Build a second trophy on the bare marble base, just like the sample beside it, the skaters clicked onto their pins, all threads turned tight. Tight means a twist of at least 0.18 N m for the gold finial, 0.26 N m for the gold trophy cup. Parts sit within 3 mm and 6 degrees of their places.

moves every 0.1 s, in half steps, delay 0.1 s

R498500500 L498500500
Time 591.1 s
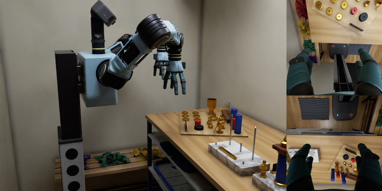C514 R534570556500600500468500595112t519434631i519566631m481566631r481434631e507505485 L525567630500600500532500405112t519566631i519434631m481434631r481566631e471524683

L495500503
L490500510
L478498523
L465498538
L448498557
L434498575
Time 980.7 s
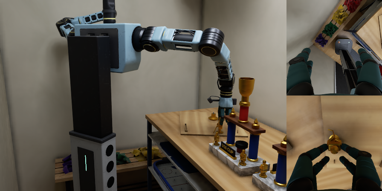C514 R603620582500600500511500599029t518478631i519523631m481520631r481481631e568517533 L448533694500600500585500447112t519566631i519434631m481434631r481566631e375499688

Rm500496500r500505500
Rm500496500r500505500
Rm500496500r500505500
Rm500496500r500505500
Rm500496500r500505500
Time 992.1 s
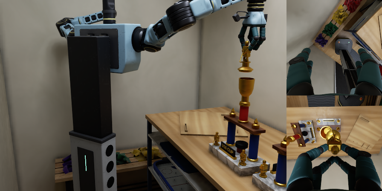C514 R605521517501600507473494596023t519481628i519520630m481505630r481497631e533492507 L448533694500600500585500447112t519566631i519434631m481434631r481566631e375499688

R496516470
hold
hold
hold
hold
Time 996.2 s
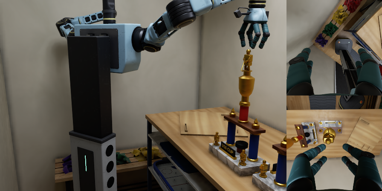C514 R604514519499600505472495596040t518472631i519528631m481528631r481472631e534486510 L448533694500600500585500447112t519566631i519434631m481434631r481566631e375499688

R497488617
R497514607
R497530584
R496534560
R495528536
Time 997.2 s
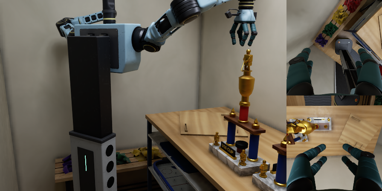C514 R604517544499600505472494596040t518472631i519528631m481528631r481472631e538485513 L448533694500600500585500447112t519566631i519434631m481434631r481566631e375499688

hold
hold
hold
hold
hold
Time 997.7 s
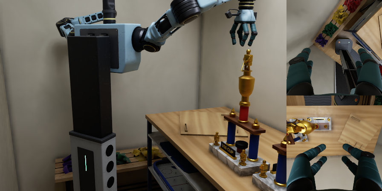C514 R604517544499600506472494596040t518472631i519528631m481528631r481472631e538485513 L448533694500600500585500447112t519566631i519434631m481434631r481566631e375499688

hold
hold
hold
hold
hold
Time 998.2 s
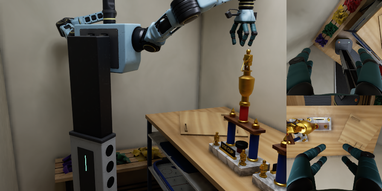C514 R604517544499600506472494596040t518472631i519528631m481528631r481472631e538485513 L448533694500600500585500447112t519566631i519434631m481434631r481566631e375499688

done
